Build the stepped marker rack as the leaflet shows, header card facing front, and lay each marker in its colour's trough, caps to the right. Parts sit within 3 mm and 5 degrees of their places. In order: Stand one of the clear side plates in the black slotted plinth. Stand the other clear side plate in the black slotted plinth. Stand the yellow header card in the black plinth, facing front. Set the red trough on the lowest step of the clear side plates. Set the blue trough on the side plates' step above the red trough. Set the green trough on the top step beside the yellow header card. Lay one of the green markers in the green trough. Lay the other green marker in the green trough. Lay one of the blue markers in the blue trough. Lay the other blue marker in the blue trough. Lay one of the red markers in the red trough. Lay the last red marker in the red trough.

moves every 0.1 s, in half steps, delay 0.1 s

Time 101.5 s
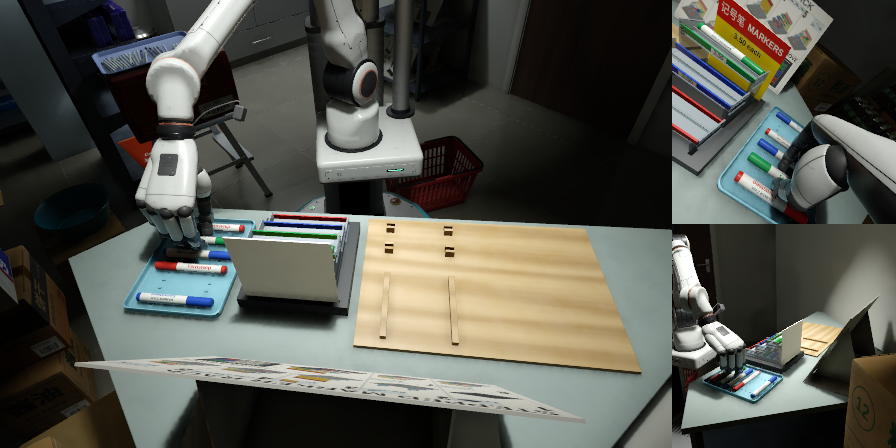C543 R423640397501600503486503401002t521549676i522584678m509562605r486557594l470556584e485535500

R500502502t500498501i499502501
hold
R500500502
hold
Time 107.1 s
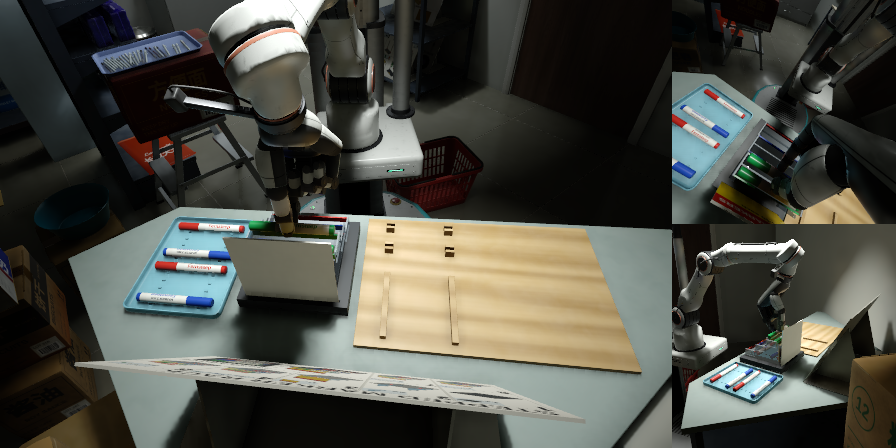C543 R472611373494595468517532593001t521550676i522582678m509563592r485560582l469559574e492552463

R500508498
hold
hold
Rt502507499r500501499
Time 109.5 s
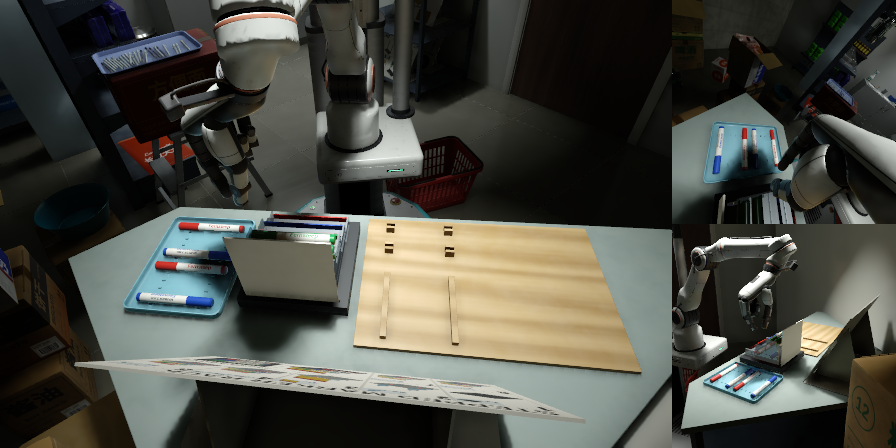C543 R446601383504600495419506558004t521548676i522586678m509560603r486558592l470555583e493544474

R456520512506420508500m500501502r500499502
R464526509500426506500m500502502
R468532509498426502500
R472538511496424500500
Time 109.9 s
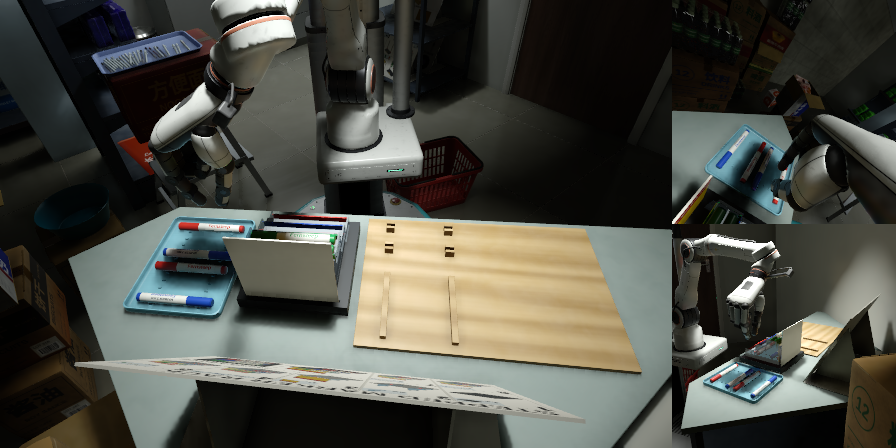C543 R437607385502600502400502502004t521548676i522586678m509562605r486557594l470555585e494537490

R472540509496426500500
R474540509496426500500
R474540509496428498500
R476534509494436498500
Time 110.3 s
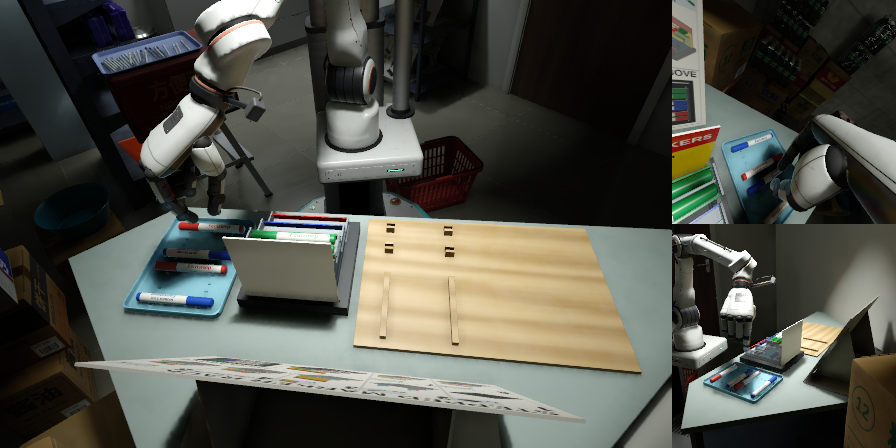C543 R432615387502600504411503454005t521548676i522586678m509562606r486557594l470555585e494534499

R478528507494446498500
R480524507496452500500
R480524505496454500500
R482524505496456498500
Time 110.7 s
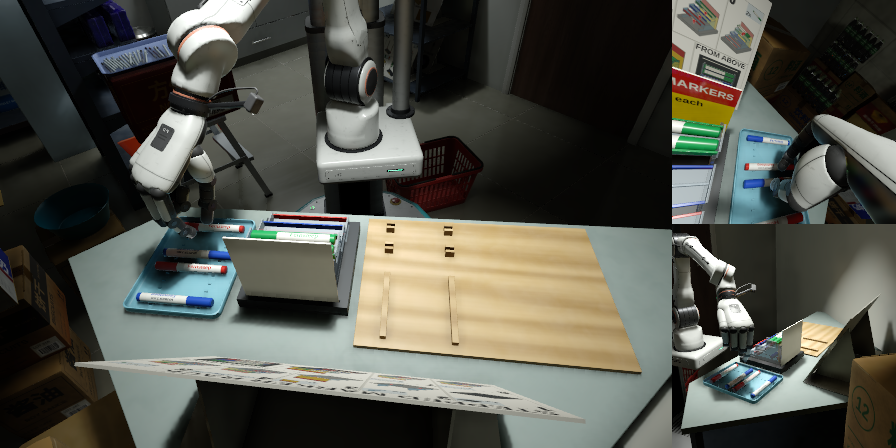C543 R427622388501600504440504420005t521548676i522586678m509562606r486557594l470555585e492534502

R482524505498458498500
R482524505498456498500
R482526505498454498500
R486518505498466498500
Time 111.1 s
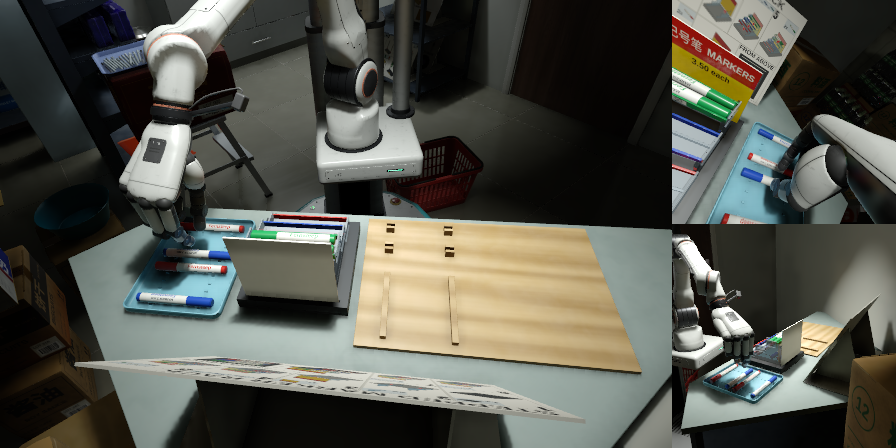C543 R423628389500600504470504405005t521548676i522586678m509562606r486557594l470555585e487535499

R494508502498484498500
hold
R500498502
hold
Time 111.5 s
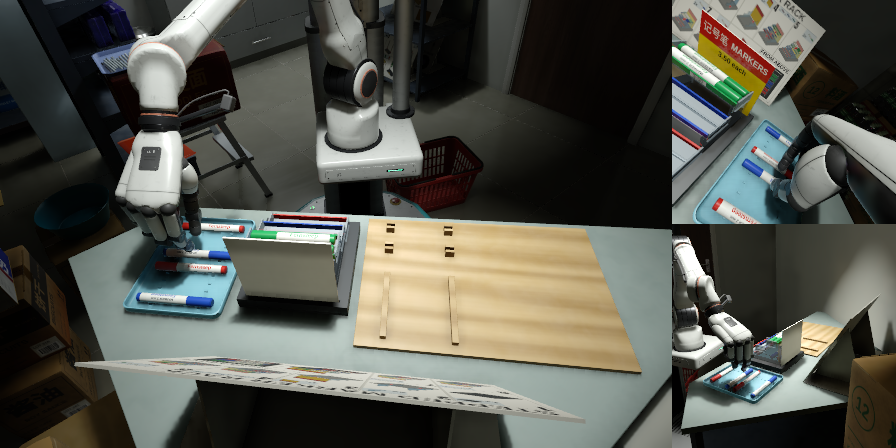C543 R422631389500600503486503401005t521548676i522586678m509562606r486557594l470555585e484536497

R500514502
R500538500
R500548500500502500500
R502540500
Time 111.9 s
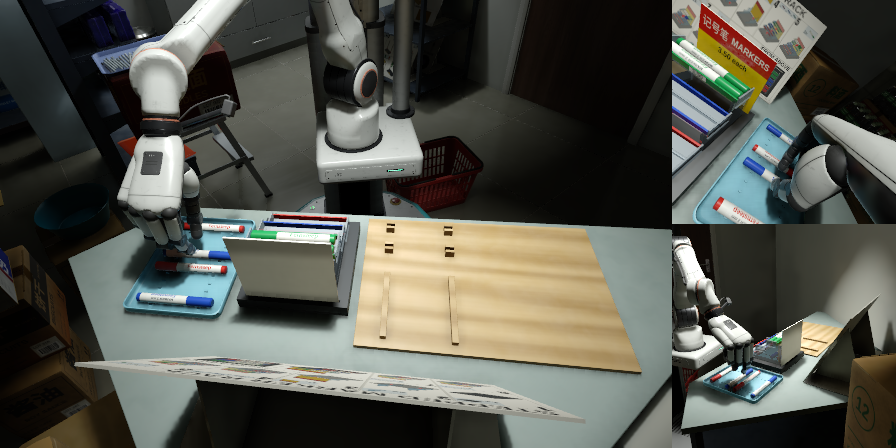C543 R421635389501600503485503401005t521548676i522586678m509562606r486557594l470555585e483537496

R502524502
hold
hold
hold
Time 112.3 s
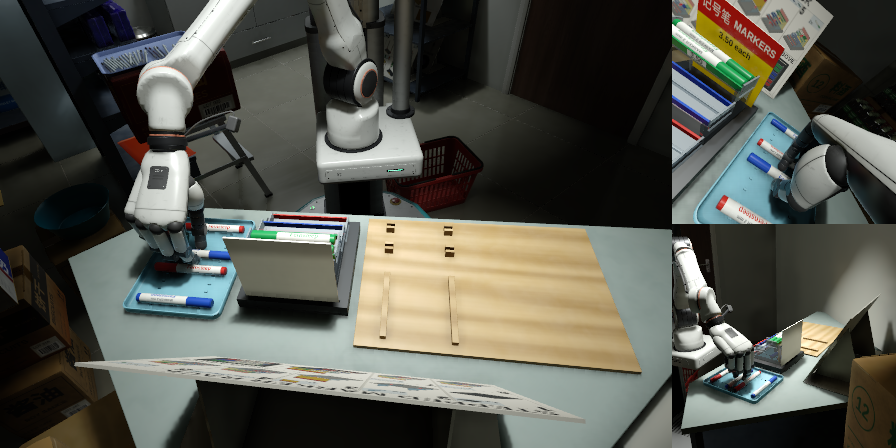C543 R421640388500600503484503401004t521548676i523584678m509562606r486557594l470555585e482537495

Rt500501500i500499500
Rt500505500i500496500
hold
Rt500499500i500498500
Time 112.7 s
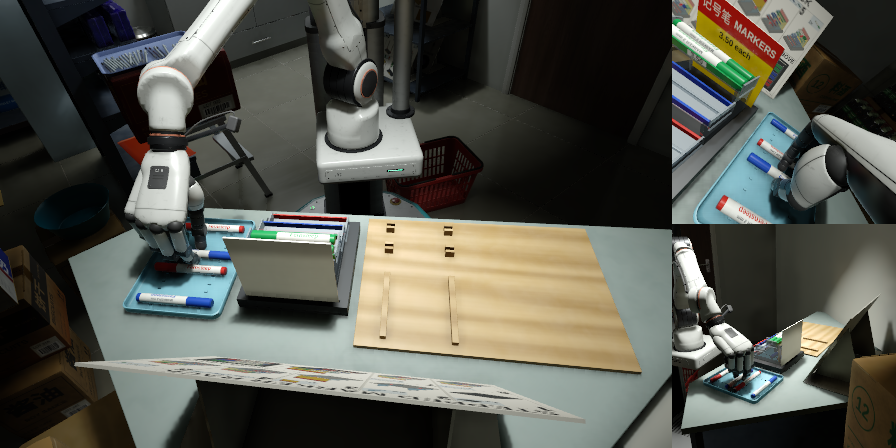C543 R421640388500600503484503401002t521549677i522583678m509562606r486557594l470555585e482537495

Rt500503499i500497499m500500499r500500499l500500499
Rt501506498i501494498m500499495r500500496l500500496
Rl501500496
R502478502500506500500t501507498i501494498m500500495r500500496l501501496
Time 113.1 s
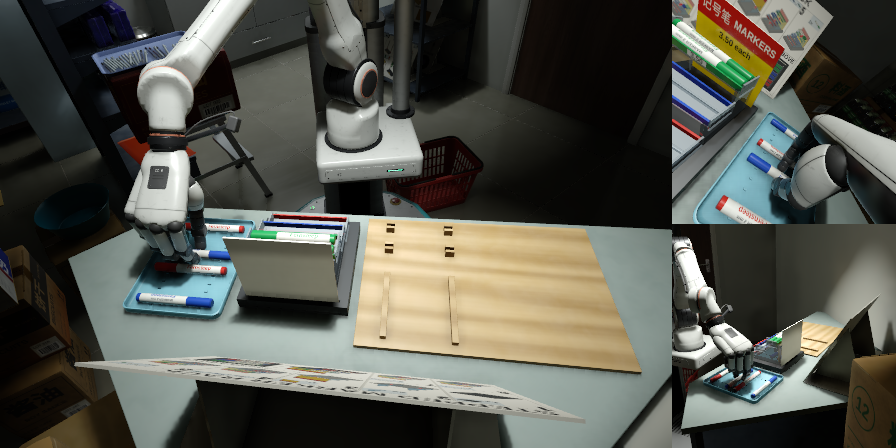C543 R421640388500600503484503401001t522550677i523582678m509562602r486557591l470555582e482537495

R502450504500512500500t500507498m500500495r500500496l501501496
R504444504500526500500r500500496
R506462506502540500500m500500496r500501496l500501497
R508476504502544502500m500500496r500501496l500501497
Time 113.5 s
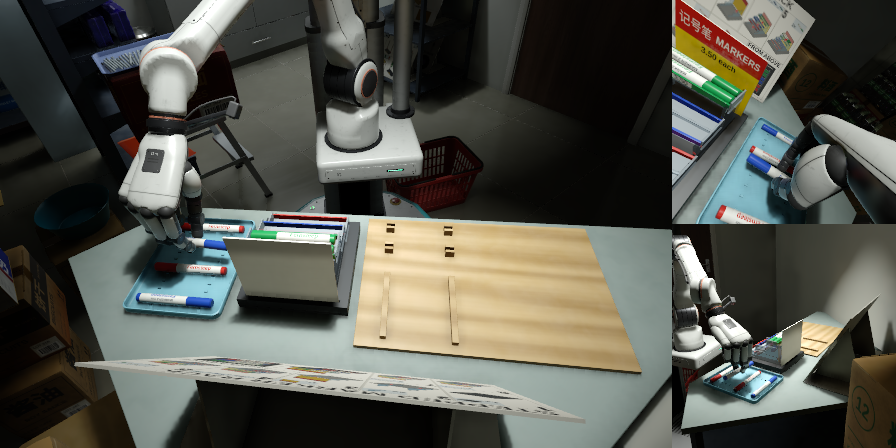C543 R422632389501600502470503405001t521550676i523582678m509562597r486557587l470556578e485536498

R506480504500544504500
R508480504500544502500m500501496r499501497l500501497
R508480504500546502500
R506478504502548504500
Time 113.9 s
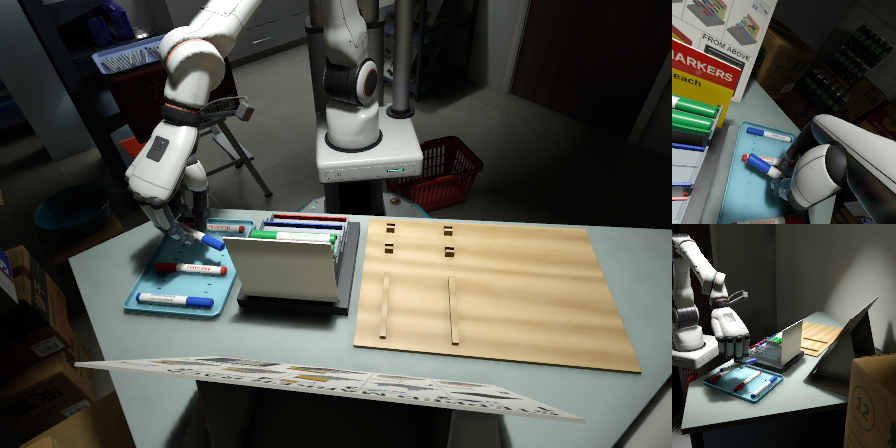C543 R423628390502600502439503421001t521550676i523582678m509563593r486558583l469558575e490534502

R508478504502552504500r500502499
R508474504502558504500
R508470506502568504500
R510468506502576504500
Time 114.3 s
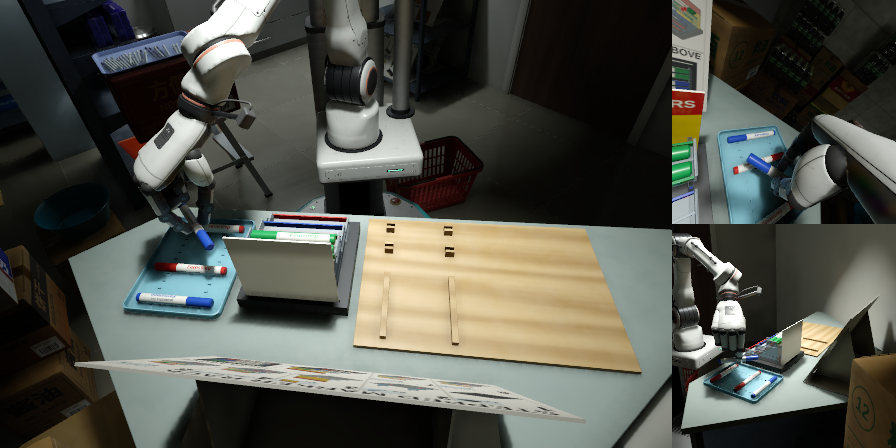C543 R425622391502600501412502452001t521550676i523582678m509563592r486560582l469558574e493534502

R512468506502582502500
R514468505502584502500
R530472503500588498500
R550480498494592494500
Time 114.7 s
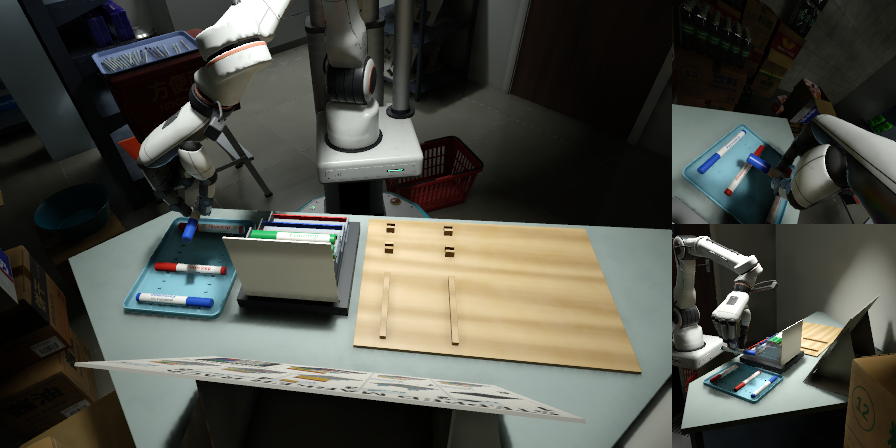C543 R428615392501600498401501513001t521550676i523582678m509563592r486560582l469558574e493536493

R572492493490592488500
R592500491485592485500
R604506490481592483500
R606506490479590483500
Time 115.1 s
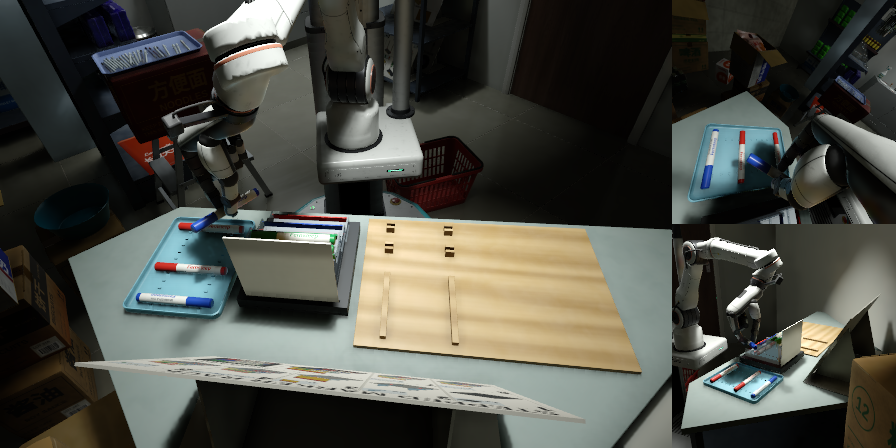C543 R445614389503599484434514573001t521550676i523582678m509563592r486560582l469558574e492541480

R604506490477586481500
R600506492477582481500
R586504493481570485500
R566502496487552486500
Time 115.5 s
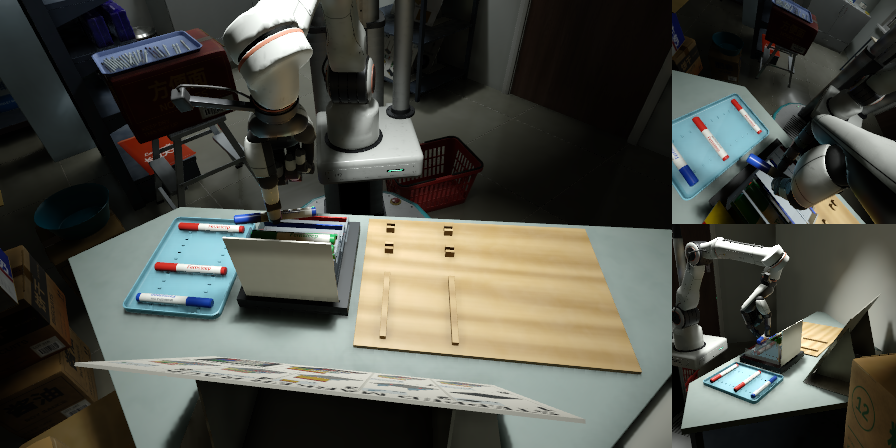C543 R466615386496594466492534594001t521550676i523582678m509563592r486560582l469558574e494542478

R542500498492532488500
R520498501496514492500
R508498502498504496500
hold
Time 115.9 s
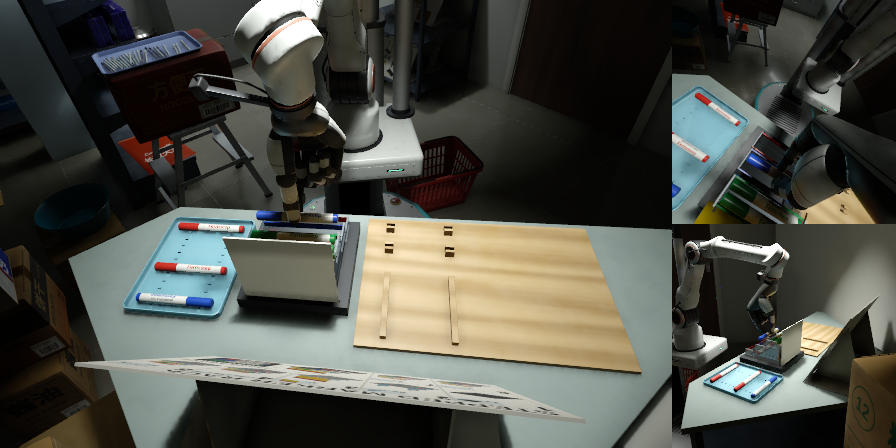C543 R474615385493592462514538591001t521550676i523582678m509563592r486560582l469558574e495541479

Rt502506498
hold
R500500502500500498500
R500506498498502498500
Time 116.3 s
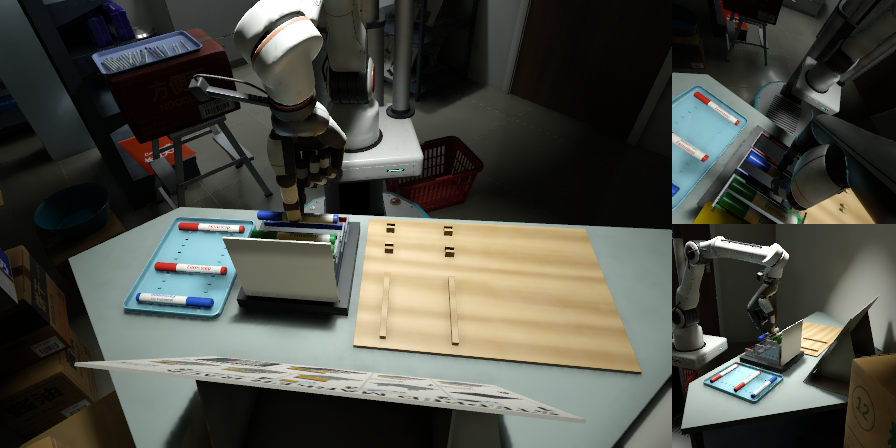C543 R474615385494592462514539591002t522550676i523582678m509563592r486560582l469558574e495541479

R502514496498504498500
R502518496500504498500
R500518496
R500514496
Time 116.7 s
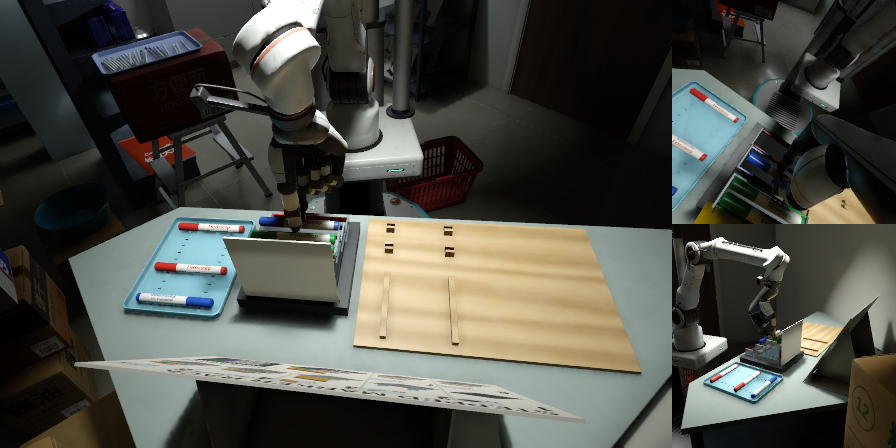C543 R474619383494592462517539591002t522550676i523582678m509563592r486560582l469558574e494542478

R500508498
R498502500
hold
hold
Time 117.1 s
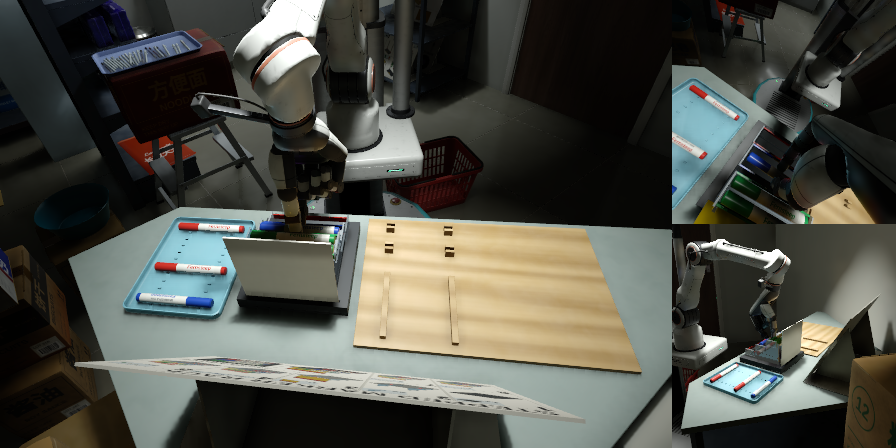C543 R474620382494592462517539591002t522550676i523582678m509563592r486560582l469558574e494542477

R500500502
Rt500506499i500495499
R500498502t500503500i500498500
Rt500500499i500501500
Rt500499500
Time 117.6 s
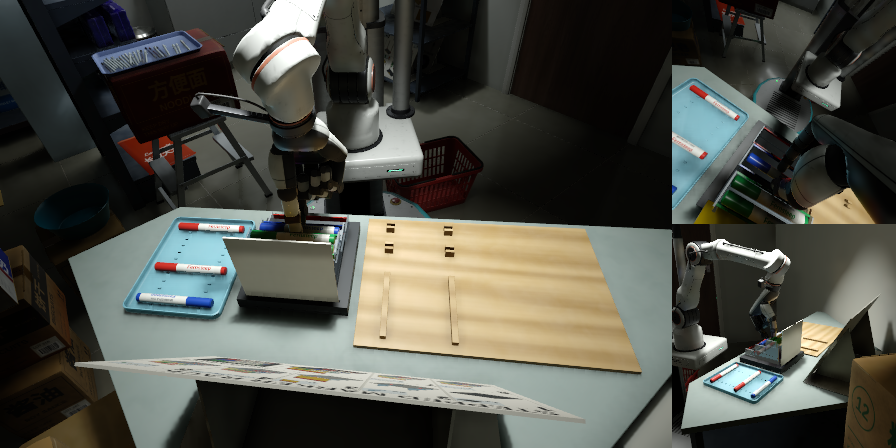C543 R474620382494592462517539591002t522549677i522582678m509563592r486560582l469558574e494542477

Ri500501500
hold
hold
Rt501501499i500502500
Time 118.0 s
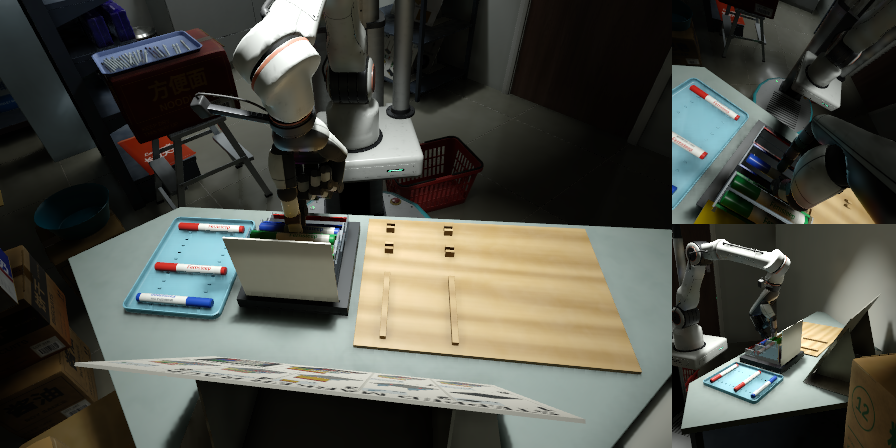C543 R474620382494592462517539591004t521547677i523582678m509563592r486560582l469558574e494542477

R500496504
R497472514500494502500
R491440526502486502500i499502500
R473440525510466504500m500500503r500499503l500499502
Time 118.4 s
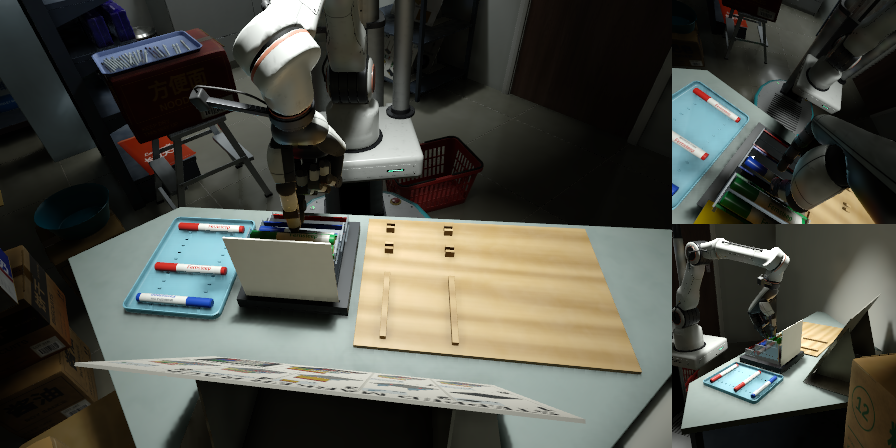C543 R473614385495592462512539592004t522548676i523584678m509563592r486560582l469558574e495541480

R448468514518444509500t499500500m500501506
R434490506523428513500t499499501m500498510r500498509l501498507
R426492505525416515500m500499508l500499505
R422490505525412517500m500498505r500499506l501499504
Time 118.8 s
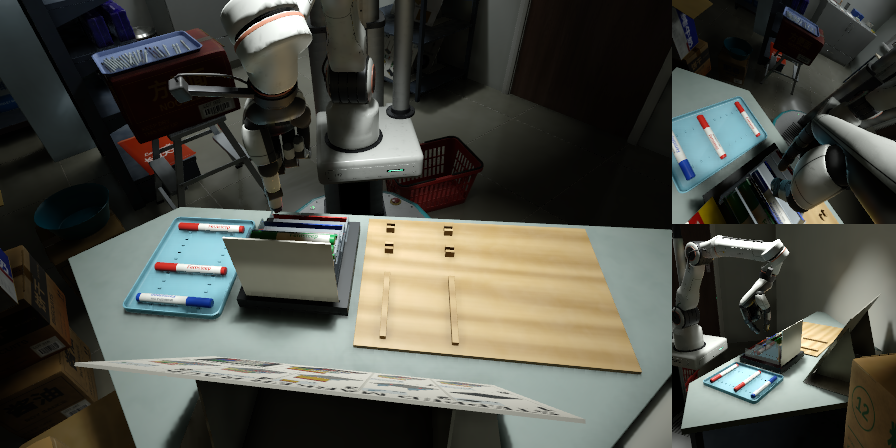C543 R460609388505597476460524589004t521547677i522585678m509562601r486558589l469556580e494542478

R422490503525410517500i500501500m499500503r500500503l500500502
R424494499523408517500m499500503r500500503l501500502
R430502491519406519500l500500502
R439510480511408518500l501500502
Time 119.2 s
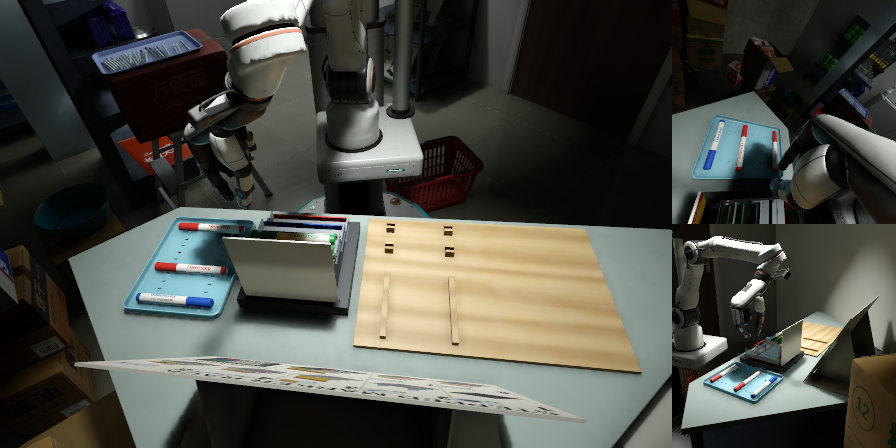C543 R444609389503600497410504543005t521547677i522586678m509562605r486557593l469556582e494540482

R453516470503414514500l500500502
R461520465496420510500
R465522461492422508500
R464524459490422508500l501499501
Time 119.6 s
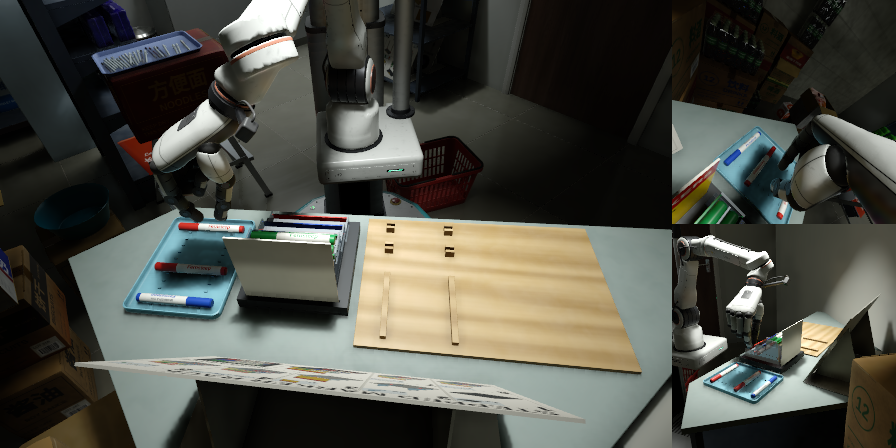C543 R435613382498600500401498490005t521547677i522586678m509562605r486557594l469556584e494537489

R467524461490426506500
R471522465492432504500
R471520467490436504500
R473518471490446504500
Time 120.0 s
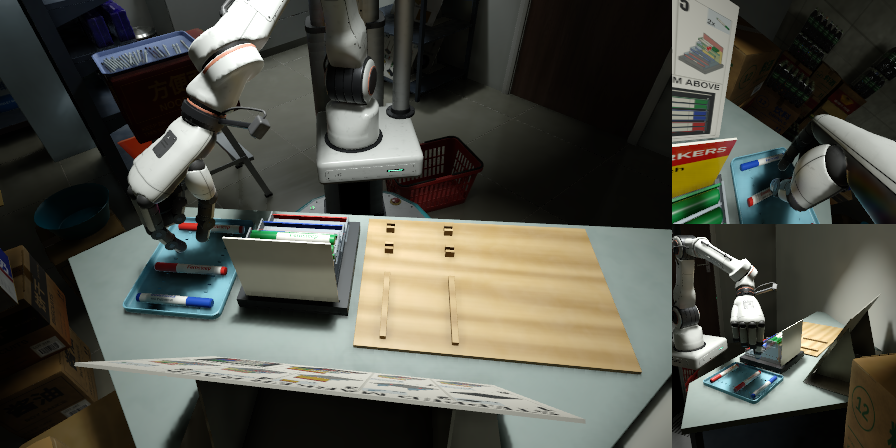C543 R428619373496600496421494439005t521547677i522586678m509562605r486557594l470555585e492536494

R475512475492454504500
R479510479492460502500
R479512481492462502500
R481510481494464502500
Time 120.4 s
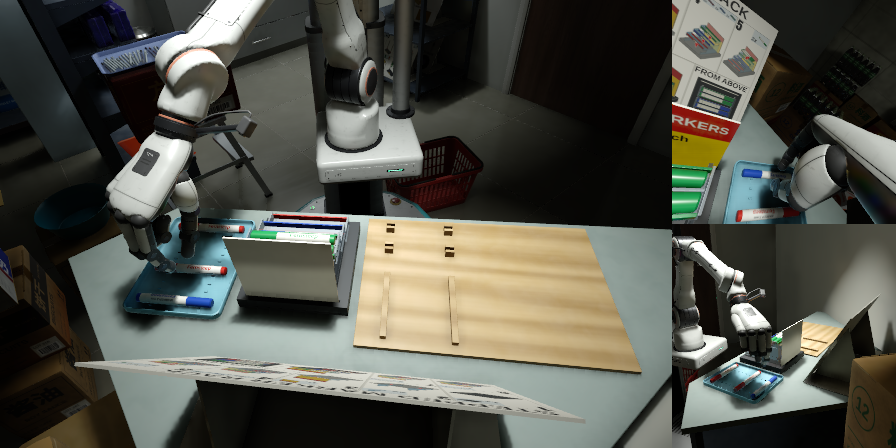C543 R423622367496599491450490414005t521547677i522586678m509562605r486557594l470555585e486537492

R481512481496464502500
R481512479496462500500
R479514479494460500500
R481510481494466500500
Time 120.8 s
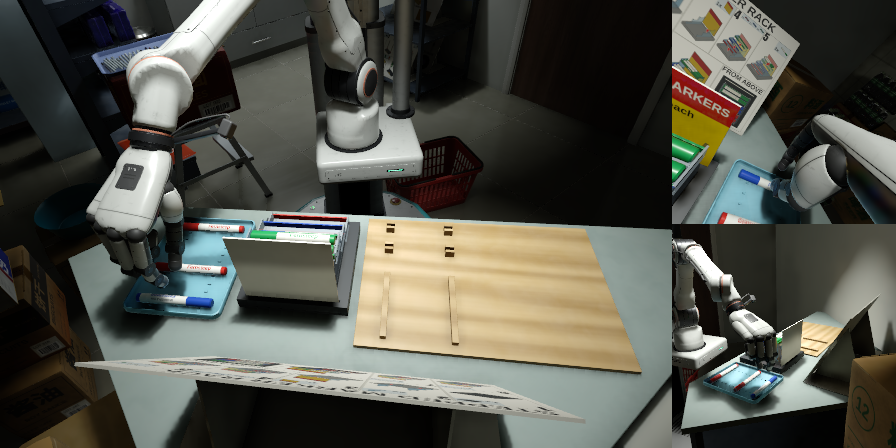C543 R419625362497599488477488403005t521547677i522586678m509562605r486557594l470555585e479541486

R490506490496482500500
hold
hold
Ri501500500
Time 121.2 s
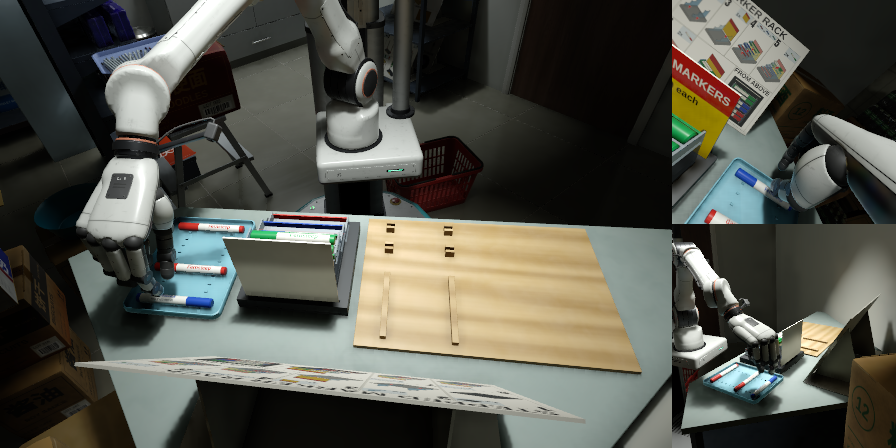C543 R417626361497599487485487402005t521547677i522586678m509562605r486557594l470555585e477543484

Rt500496501i500506502
Rt499479503i498525504
Rt499457502i498544502
Rt501449499i500548498
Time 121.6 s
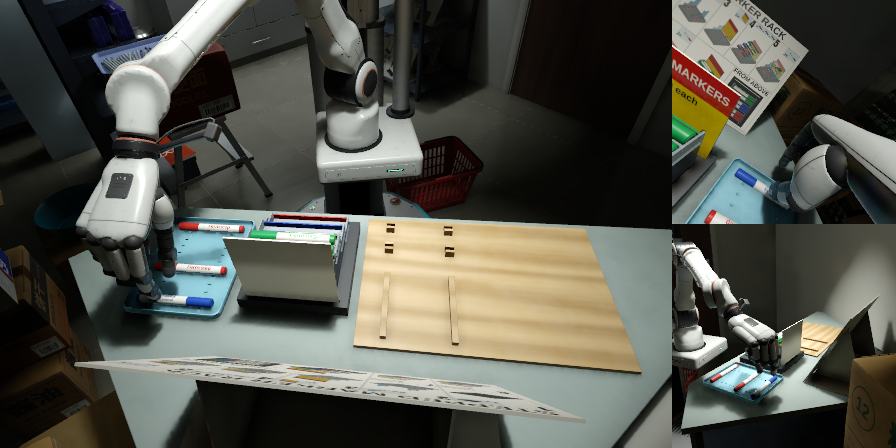C543 R417626361498599487485486402037t520527680i521610682m508562605r486557594l470555585e477543484

Rt502462497i501537495
Rt501476495i501521495
Rt500489497i500509497
hold
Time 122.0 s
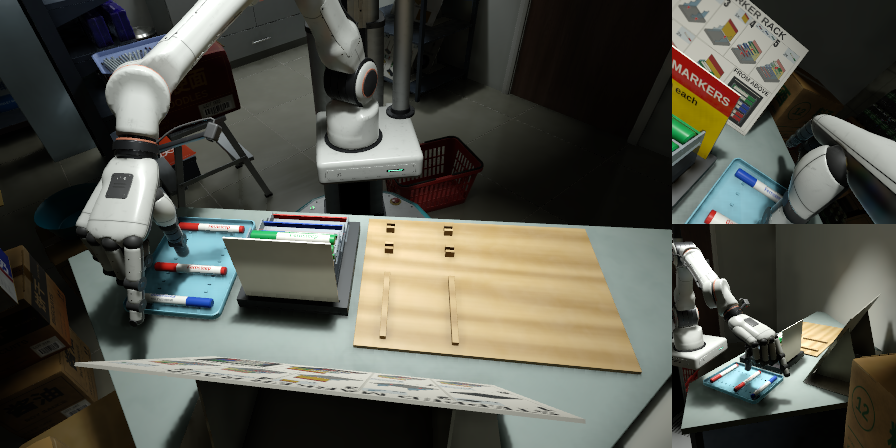C543 R417626361498599487485486402094t522488676i522646677m508562605r486557594l470555585e477543484

hold
R500508502t500509501i499498500
R500520502t500515501i499492500
R502526502t500516501i500491500
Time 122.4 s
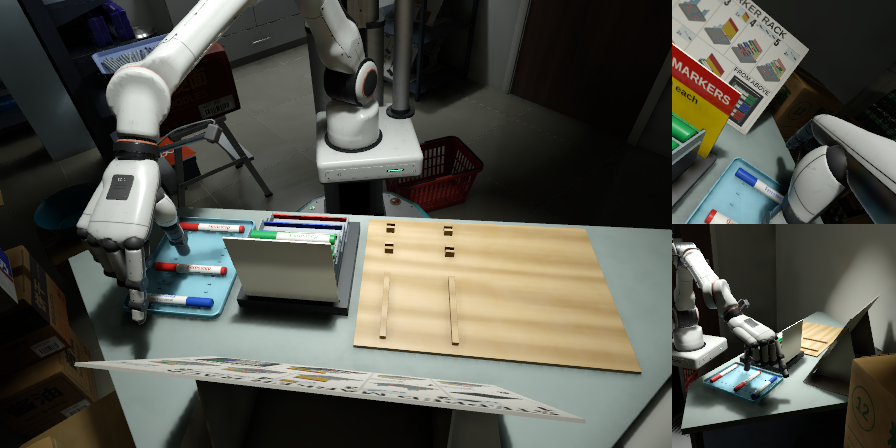C543 R417628361498599487485486402090t522489676i522640679m508562605r486557594l470555585e477543484

R502524502t500514500i500492499
R502524502t500514500i500492499
R500522502t500514500i500489500
R500512502t500514500i500488500
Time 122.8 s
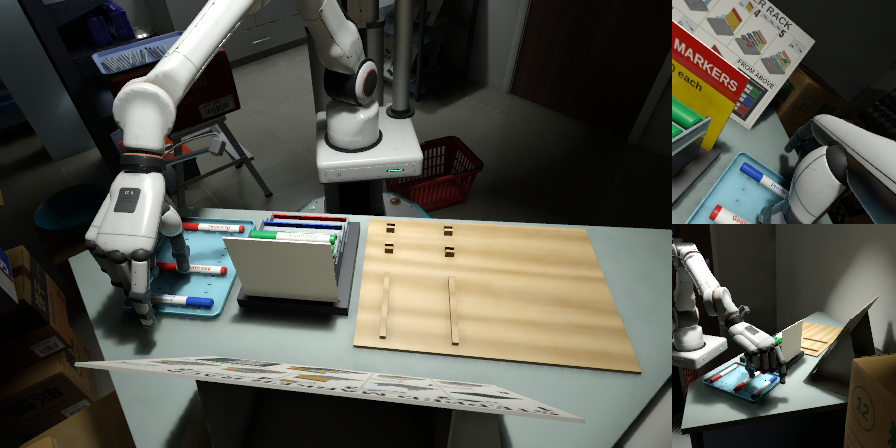C543 R417634360498599487485487402065t522509676i521629678m508562605r486557594l470555585e476543483

Rt500511497i500488500
R502498502t500510492i500488496
Rt500509486i500488489
Rt500507486i501488481
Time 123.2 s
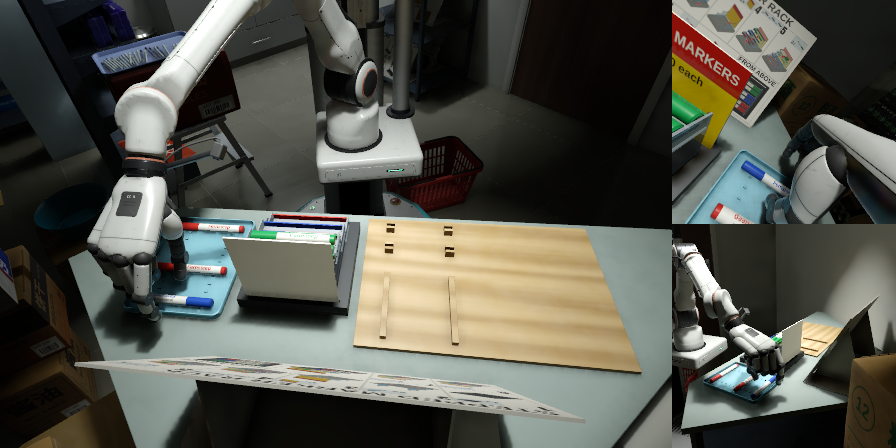C543 R417635360498599487485486402038t522526669i522609674m508562605r486557594l470555585e476544482

Rt500503492i502489483
Rt501506492i502490490
Rt502511494i502490497
Rt502511495i501494499
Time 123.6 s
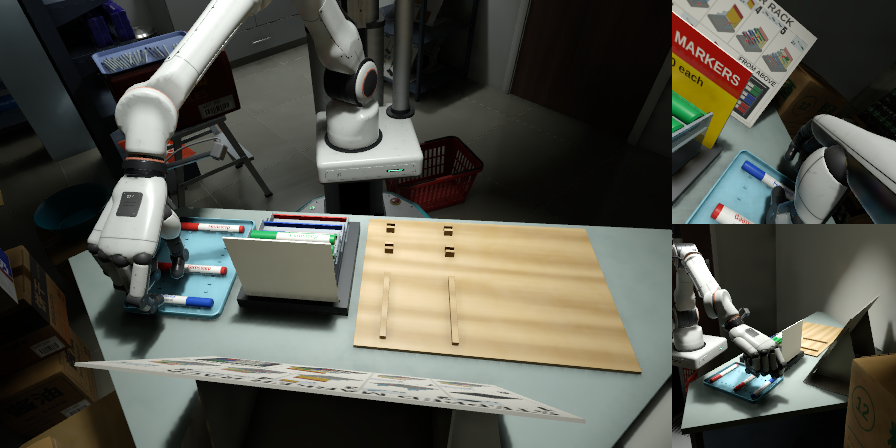C543 R417635360498599487485486402026t523532658i524597657m508562605r486557594l470555585e476544482

Ri500495499
Rt501504500i500497500
Rt500502500
hold
Rt500498499i500498499l500500499
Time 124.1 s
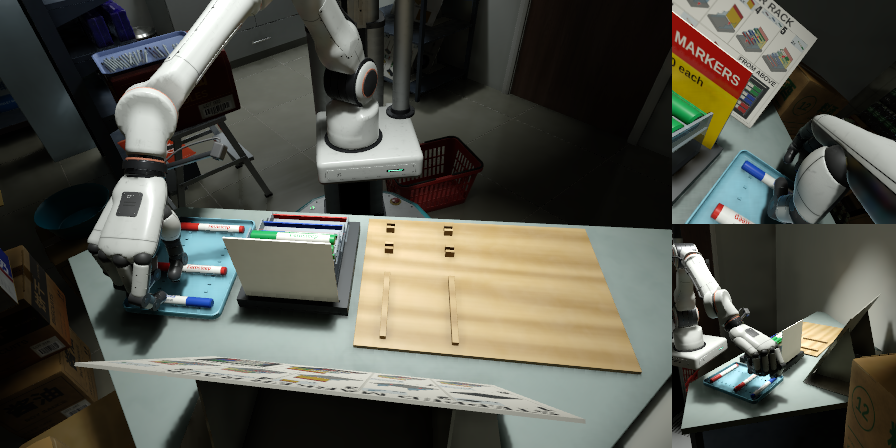C543 R417635360498599487485486402013t524542655i524591657m508561605r486557594l470555585e476544482

R500502504t500499500i500499500
R498522506t500500499i500498499
R496542508500498500500t500503499i500496498m500500496r500500496l500501497
R498544506t500502500i500499500m500500501r499500500l500500501
R500534504t500501501r500500501l500500501
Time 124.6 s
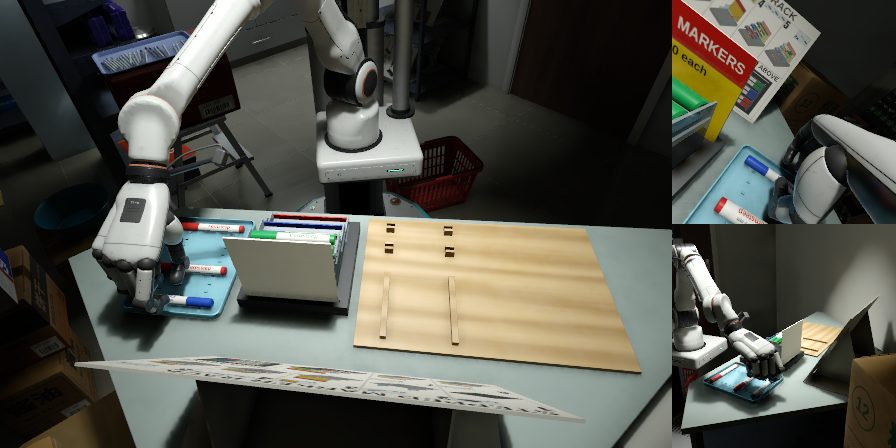C543 R417640361498599487485487402012t524542654i525590656m508561604r486557593l470555584e474545481

R500518502
Rm500501501
R502504502500500500500
Ri499501501
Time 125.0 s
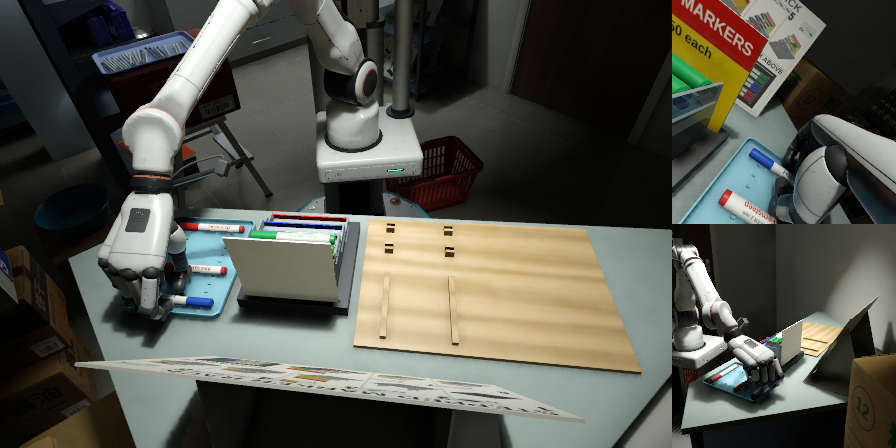C543 R417644361498599486486486402011t524543655i525589656m509561605r486557594l469555585e473545480

hold
Rt500503500i500499501
Rt500505500i500496501
hold
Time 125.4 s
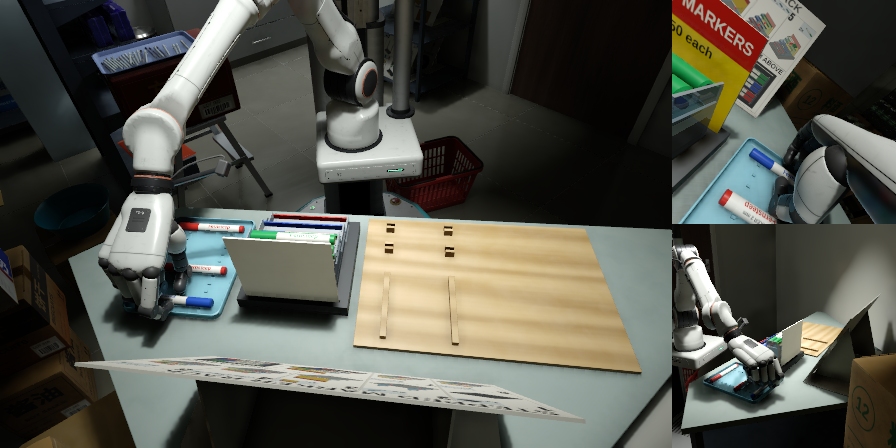C543 R417644361498599486486486402011t524544655i525590656m509562605r486557594l469555585e474545481

Rt500504500i500496501
Ri501496501
Rt500502500i501496501
Rt500497499i500495500
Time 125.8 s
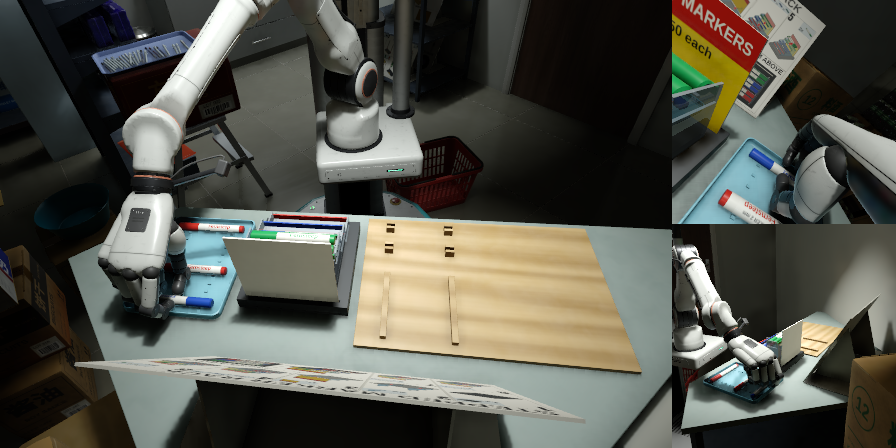C543 R417644361498599486486486402004t524549655i525585656m509562605r486557594l469555585e474545481

R502504502i500495500
Rt500497500i500499500
Rt500504499i500499499m500500499r500500499l501500499
Rt500506499i500498499m500500495r500500496l501501496
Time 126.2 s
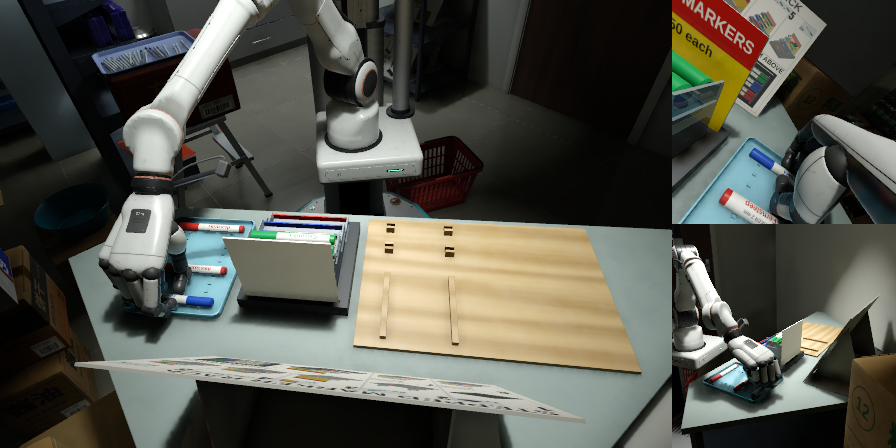C543 R417645361498599486486486402004t524546654i526581656m509562605r486557594l469555585e473545480

Ri500498499
Rm500500495r500500496l501501496
Rt501504499m500500496r500500496l501501497
R502496502500502500500m500500496r500500496l500501497
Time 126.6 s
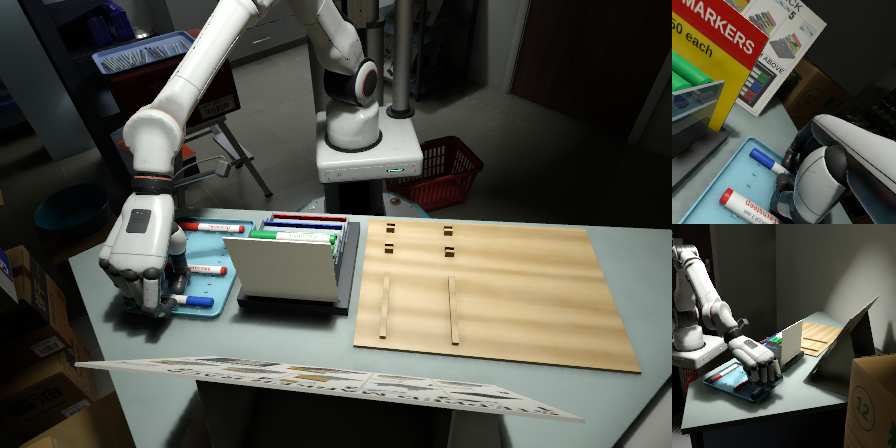C543 R417645361498599486486486402001t524549654i526581656m509562600r486557590l470556581e473545480

R502470506500508500500i500497499m500500496r500501496l500501497
R504444512502516500500m500500496r500501496l500501497
R507446518502524498500t500504498m500500496l500501497
R509470524502532498500m500501497r499501497
